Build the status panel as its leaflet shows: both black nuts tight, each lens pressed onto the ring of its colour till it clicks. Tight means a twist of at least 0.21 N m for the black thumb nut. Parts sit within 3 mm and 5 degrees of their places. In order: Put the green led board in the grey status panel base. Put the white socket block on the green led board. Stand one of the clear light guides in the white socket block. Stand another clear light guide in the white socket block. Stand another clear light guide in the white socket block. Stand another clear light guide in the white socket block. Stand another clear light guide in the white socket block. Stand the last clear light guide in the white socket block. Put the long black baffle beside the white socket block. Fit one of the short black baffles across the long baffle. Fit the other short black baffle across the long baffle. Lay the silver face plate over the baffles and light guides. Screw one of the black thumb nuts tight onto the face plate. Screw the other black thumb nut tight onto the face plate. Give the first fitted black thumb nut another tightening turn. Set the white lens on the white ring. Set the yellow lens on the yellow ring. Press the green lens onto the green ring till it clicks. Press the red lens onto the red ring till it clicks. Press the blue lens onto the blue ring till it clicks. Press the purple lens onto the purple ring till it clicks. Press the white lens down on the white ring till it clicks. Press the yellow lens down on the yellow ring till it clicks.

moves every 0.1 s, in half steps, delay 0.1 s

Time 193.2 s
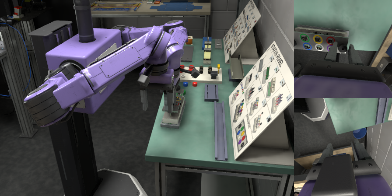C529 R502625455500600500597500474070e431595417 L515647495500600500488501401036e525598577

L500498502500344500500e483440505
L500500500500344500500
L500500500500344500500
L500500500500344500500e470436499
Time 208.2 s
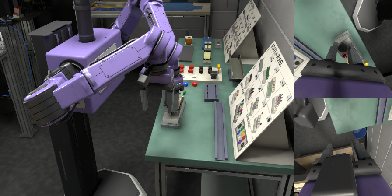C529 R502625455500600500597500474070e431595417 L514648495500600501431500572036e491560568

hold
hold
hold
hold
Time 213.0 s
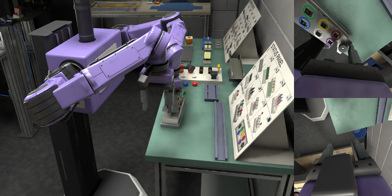C529 R502625455500600500597500474070e431595417 L514648495500600500548500412036e523590578

L502498500500344500500
L502498500500344500500e468440497
L502498502500344500500
L500500502500344500500e459442493
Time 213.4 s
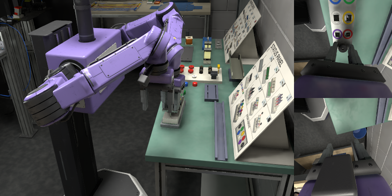C529 R502625455500600500597500474070e431595417 L515648495500600500597500476036e518580577

L500500500500342500500
L500500500500342500500e451444488
L500498500500344500500
L500498500500344500500e448450485
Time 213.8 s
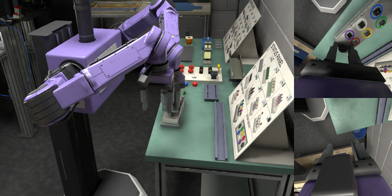C529 R502625455500600500597500474070e431595417 L515648495500600500583500556036e510571576

L500498500500344498500
L500498500500344498500e440456480
L502498500500344498500
L502498500498344500500
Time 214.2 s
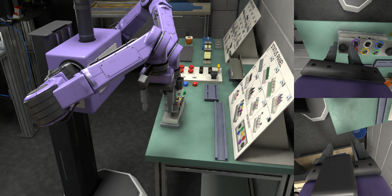C529 R502625455500600500597500474070e431595417 L514648495500600501514499599036e501564572

L502500500498352500500e437470478
L500500500498390500500
L500500500500434500500
L500500500500472500500
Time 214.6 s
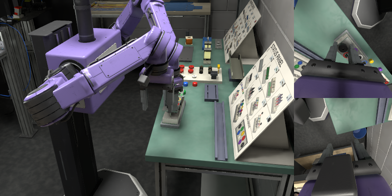C529 R502625455500600500597500474070e431595417 L515648495500600500451500587036e493560569

hold
hold
hold
L500500502500544500487
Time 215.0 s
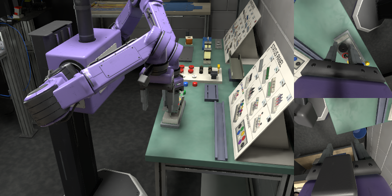C529 R502625455500600500597500474070e431595417 L515648495500600500447500585036e492560569

L500500502500590500500
L500500502500628500500e559526524
L500500500500644500500
L500500500500648500500
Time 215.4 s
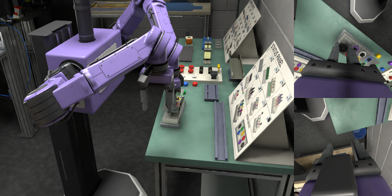C529 R502625455500600500597500474070e431595417 L515648495500600500498500600026e499563572

L500500500500650500500e565544523
L500500500500650502500
L500500500500650502500
L500500500500650502500e558554518
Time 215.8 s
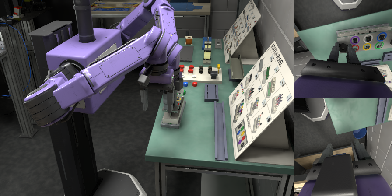C529 R502625455500600500597500474070e431595417 L515648495500600500570500571026e508569575

L500500500500650500500
L500500500500650500500e551560512
L500500500500650500500
L500500500500650500500e543564509
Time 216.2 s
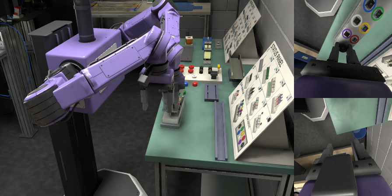C529 R502625455500600500597500474070e431595417 L515648495500600500600500499026e516578577

L500500500500650502500
L500500500500650502500e536564506
L500500500500644502500
L500500500500606500500
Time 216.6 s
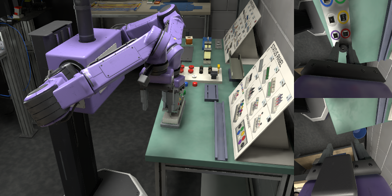C529 R502625455500600500597500474070e431595417 L515648495500600500569500428026e521587578

L502500500500562500500
hold
hold
hold
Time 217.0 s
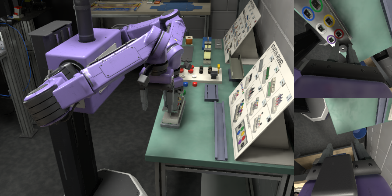C529 R502625455500600500597500474070e431595417 L515648495500600500548500412026e523590578

hold
L502500500500500500490
L502500500500500500490
L502500500500500500490
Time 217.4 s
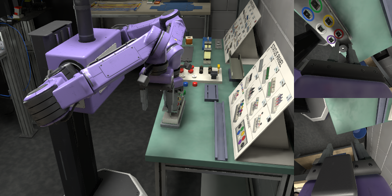C529 R502625455500600500597500474070e431595417 L515648495500600500547500412025e523590578

hold
L502500500500502500500
L502500500500516500500e504512499
L502500500500532500500
L502500500500544500500
L502500500500552500500
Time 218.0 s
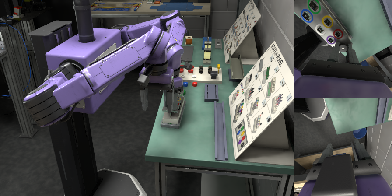C529 R502625455500600500597500474070e431595417 L515648495500600500538500408025e523592578

L502500500500554500500e508526499
L502500500500554500500
L502500500500554500500
L502500500500556500500
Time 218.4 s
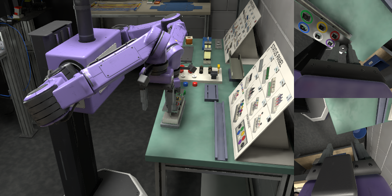C529 R502625455500600500597500474070e431595417 L515648495500600500511500401025e525596578

L502500500500556500500e507526497
L502500500500556500500
L502500500500556500500
L502500500500556500500
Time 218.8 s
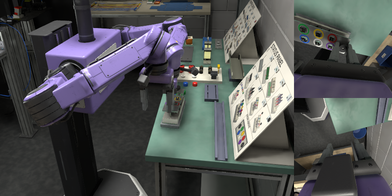C529 R502625455500600500597500474070e431595417 L515648495500600500482500402025e525599578

L502500500500556500500e504526499
L502500500500556500500
L502500500500556500500
L502500500500556500500
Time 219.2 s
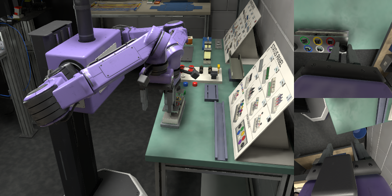C529 R502625455500600500597500474070e431595417 L515648495500600500454500411025e526603577

L502500500500556500500e503526496
L502500500500556500500
L502500500500556500500
L502500500500554500500
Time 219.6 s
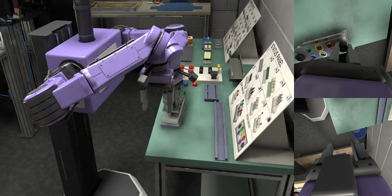C529 R502625455500600500597500474070e431595417 L515648495500600500430500428025e526606577

L502500500500544500500e501522496
L502500500500534500500
L502500500500526500500
L502500500500522498500
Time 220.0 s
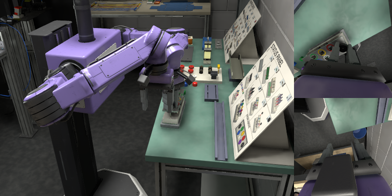C529 R502625455500600500597500474070e431595417 L515648495500600500416500446025e527609576

L502500500500522498500
L502500500500520498500
L502500500500520498500
L502500500500520498500
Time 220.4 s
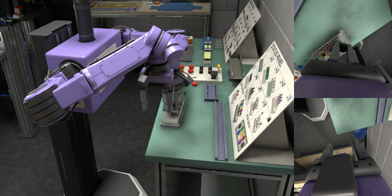C529 R502625455500600500597500474070e431595417 L515648495500600500411500455025e526610576

L502500500500522498500
L500500500500500500500
hold
hold
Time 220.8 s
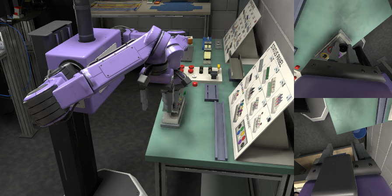C529 R502625455500600500597500474070e431595417 L515648495500600500408500461025e526610576

hold
hold
hold
L500500500500506500500
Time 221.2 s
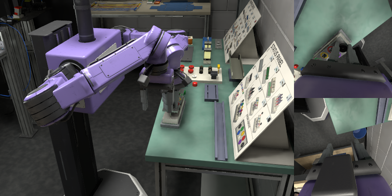C529 R502625455500600500597500474070e431595417 L515648495500600500409500458025e526610576

L500500500500512500500
L500500500500514500500
hold
hold
hold
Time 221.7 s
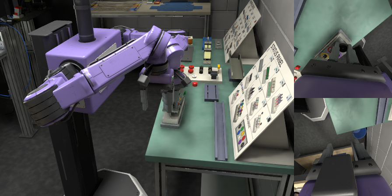C529 R502625455500600500597500474070e431595417 L515648495500600500407500463025e526610576

hold
L500500500500504500515
L500500500500502500511
hold
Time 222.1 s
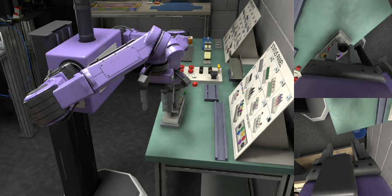C529 R502625455500600500597500474070e431595417 L515648495500600500407500464036e526610576

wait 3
L500492500
L502482500
L504460503500502500500e498480500
R500500500 L510444504500506500500
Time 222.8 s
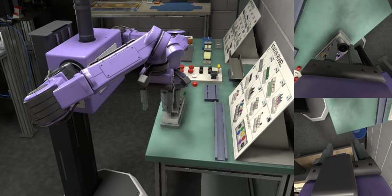C529 R502625455500600500597500474070e431595417 L515646495500600500407500464036e526609576

L526438512500518500500
L547444522500532500500
L569462536500552500500
L583480548500566500505
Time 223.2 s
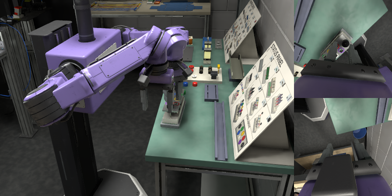C529 R502625455500600500597500474070e431595417 L519638497500600500404500474036e527606578

L581494560500578500500e520524554
L572502568500582500500e520522562
L551504575500584500500
L532504580500584500500
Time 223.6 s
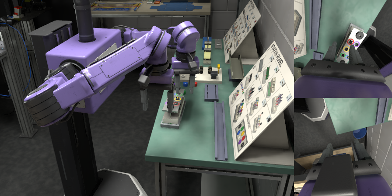C529 R502625455500600500597500474070e431595417 L531636506499600500401500513041e530609586

L506504586500586500500
L487504591500584500503
L466504594500582500500
L453504592502578500496
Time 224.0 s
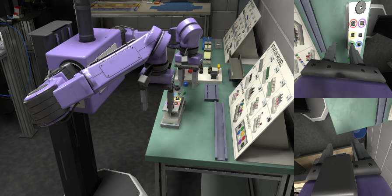C529 R502625455500600500597500474070e431595417 L532637519500600499417500555044e532614598

L451504579502564500500
L458502560502548500500e499514544
L472502538502528500500
L483500519502514500500
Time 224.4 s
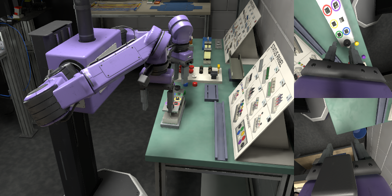C529 R502625455500600500597500474070e431595417 L525637530500600499440500580040e532617607

hold
L496500501
hold
hold
